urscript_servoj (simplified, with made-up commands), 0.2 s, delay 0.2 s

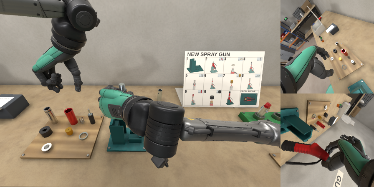R joints 86 33 -75 133 18 -69 -27, 502 58 981, 97 -4 -22, -2 97 -23, 28, tips 17 24 124, 24 69 125, 7 65 125, -10 43 55, -22 42 51. L joints 147 35 -119 101 98 -111 136, 511 221 1004, 0 0 -100, -9 -100 0, 46, tips 15 -16 124, 24 -77 125, 6 -77 125, -10 -40 66, -22 -39 60. Torso joints 155. Base. Head 0 22. Camera 202 0 1208, 81 0 -59, 0 -100 0
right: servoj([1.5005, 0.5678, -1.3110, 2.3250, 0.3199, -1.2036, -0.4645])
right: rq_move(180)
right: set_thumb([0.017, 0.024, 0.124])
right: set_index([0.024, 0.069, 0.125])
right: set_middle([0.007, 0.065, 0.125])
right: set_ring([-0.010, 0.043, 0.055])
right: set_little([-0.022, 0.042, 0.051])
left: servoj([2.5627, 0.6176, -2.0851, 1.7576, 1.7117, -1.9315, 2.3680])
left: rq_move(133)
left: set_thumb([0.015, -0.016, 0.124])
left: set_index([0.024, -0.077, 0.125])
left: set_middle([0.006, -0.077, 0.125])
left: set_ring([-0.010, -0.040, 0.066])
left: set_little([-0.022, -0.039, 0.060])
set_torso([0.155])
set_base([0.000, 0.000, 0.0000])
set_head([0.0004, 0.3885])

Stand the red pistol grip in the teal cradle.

right: servoj([1.4383, 0.4973, -1.3902, 2.2754, 0.1453, -1.1982, -0.4308])
right: rq_move(218)
right: set_thumb([0.017, 0.048, 0.117])
right: set_index([0.023, 0.059, 0.122])
right: set_middle([0.006, 0.052, 0.119])
right: set_ring([-0.010, 0.043, 0.056])
right: set_little([-0.021, 0.041, 0.051])
left: servoj([2.5629, 0.6191, -2.0851, 1.7587, 1.7116, -1.9310, 2.3679])
